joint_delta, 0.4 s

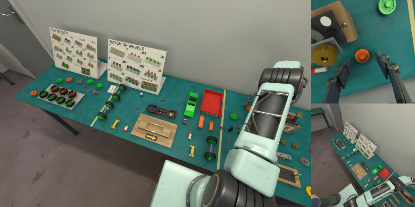R joints 12 76 -28 45 31 64 -31, 659 -251 62, 0 1 -100, 5 100 1, 63. Torso joints 402. Base. Camera -13 160 767, 53 20 -82, 35 -94 0

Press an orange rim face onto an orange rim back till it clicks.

R505520502493504487517464 B500500500
